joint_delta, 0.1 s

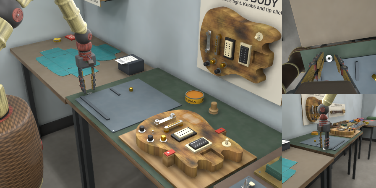R joints -36 54 -7 103 0 30 -56, 529 368 855, 0 0 -100, 100 5 0, 40. Torso joints 293. Base. Camera 60 -1233 1695, 38 79 -47, 90 -44 -2

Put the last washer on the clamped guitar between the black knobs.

R501505503498500495499500 B500500500
